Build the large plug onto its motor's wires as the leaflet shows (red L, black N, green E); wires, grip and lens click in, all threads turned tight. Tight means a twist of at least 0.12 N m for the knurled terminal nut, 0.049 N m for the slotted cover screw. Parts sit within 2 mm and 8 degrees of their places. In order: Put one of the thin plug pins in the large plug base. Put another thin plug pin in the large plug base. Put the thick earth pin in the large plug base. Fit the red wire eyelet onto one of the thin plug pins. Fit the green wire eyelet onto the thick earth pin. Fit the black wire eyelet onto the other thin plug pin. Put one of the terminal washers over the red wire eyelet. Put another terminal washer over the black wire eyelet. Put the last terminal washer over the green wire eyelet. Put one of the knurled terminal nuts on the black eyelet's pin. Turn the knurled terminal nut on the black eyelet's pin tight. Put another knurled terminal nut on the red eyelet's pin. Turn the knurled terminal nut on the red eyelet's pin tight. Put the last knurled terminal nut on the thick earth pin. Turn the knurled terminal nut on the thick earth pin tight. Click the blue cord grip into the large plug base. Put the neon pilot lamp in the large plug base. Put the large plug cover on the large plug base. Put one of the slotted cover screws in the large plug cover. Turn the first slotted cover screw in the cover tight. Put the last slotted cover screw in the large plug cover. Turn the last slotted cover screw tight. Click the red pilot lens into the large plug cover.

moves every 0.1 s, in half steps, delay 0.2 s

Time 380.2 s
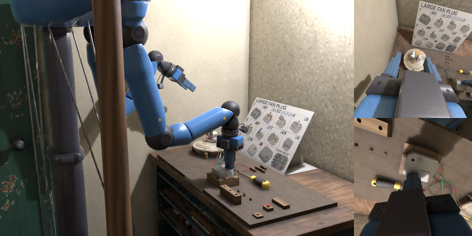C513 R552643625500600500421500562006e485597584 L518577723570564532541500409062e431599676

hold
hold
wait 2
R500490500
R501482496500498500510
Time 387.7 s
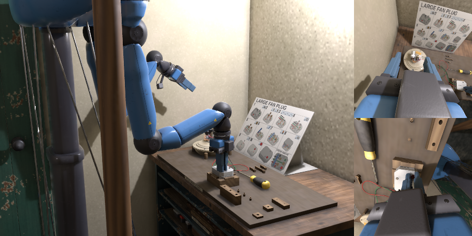C513 R543642618501600500428500430011e476599578 L517577723570564532541500409062e431599676

R500502500501500503507
R500502500500500500500
hold
hold
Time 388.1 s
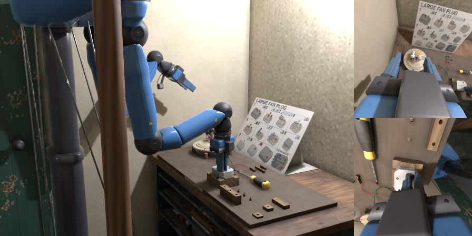C513 R543643618500600500428500430021e476599578 L518578723570564532541500409062e431599676

hold
hold
hold
hold
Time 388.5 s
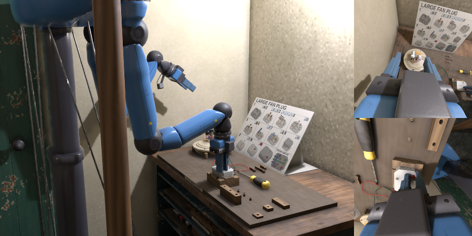C513 R543643618500600500428500430018e476599578 L518577723570564532541500409062e431599676

hold
R498488499
R501474498501498498500
R509456497502488492500
R521442494505474483500
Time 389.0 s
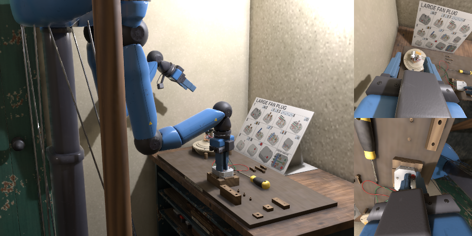C513 R543640618501600500429501430018e476599578 L518577723570564532541500409062e431599676

R534422492509458471500
R541404488508446461500
R546394485504440453500
R549392484501438450500
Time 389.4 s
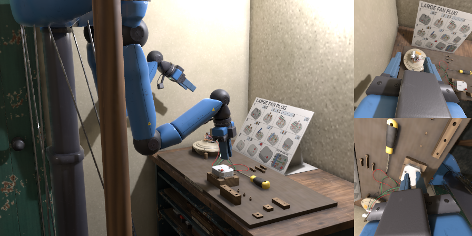C513 R550623616520598509454517413018e474599576 L518578723570564532541500409062e431599676

R549392484495440448500
R548390486489444446500
R548390486486448443500
R546392485484452445500
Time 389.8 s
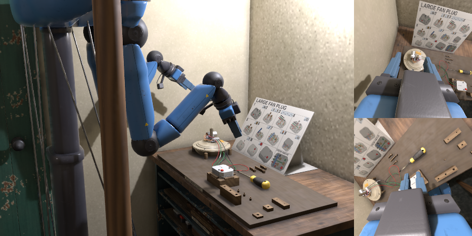C513 R560599612549584522506522403018e474599575 L518577723570564532541500409062e431599676

R537408488483462453500
R528430490487472462500
R516462495492486479500
R505488497498496493500
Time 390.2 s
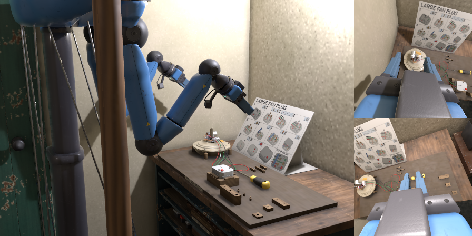C513 R569579609568566531540502408018e477599575 L518577723570564532541500409062e431599676

hold
hold
hold
hold
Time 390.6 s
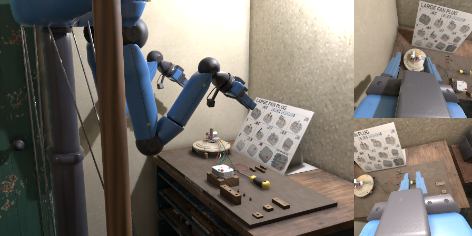C513 R569577609570565532541500409018e477599575 L518577723570564532541500409062e431599676

hold
hold
hold
hold
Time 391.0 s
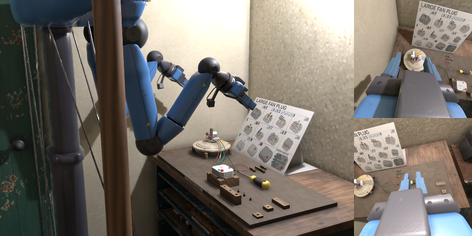C513 R569577609570565531541500409018e477599575 L518577723570564532541500409062e431599676

hold
hold
